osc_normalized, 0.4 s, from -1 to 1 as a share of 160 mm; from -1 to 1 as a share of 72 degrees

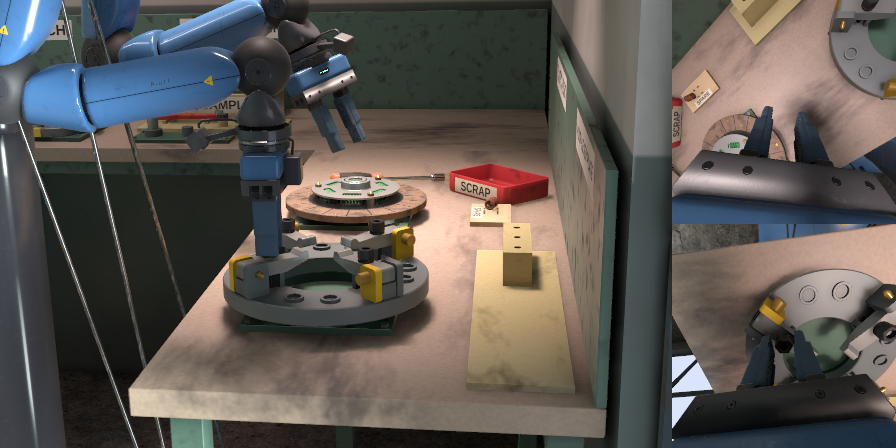R 265 -236 110, 0 0 -100, 17 98 0, 28. L 400 66 177, 38 -18 -91, -85 -45 -27, 30. Base. Camera 228 -1557 511, 9 96 -28, 99 -10 -2

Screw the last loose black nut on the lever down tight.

[-0.001, 0.002, 0.002, -0.005, 0.001, 0.689, 0.41, 0.000, 0.000, 0.000, 0.000, 0.000, 0.000, 0.36, 0.000, 0.000, 0.000]
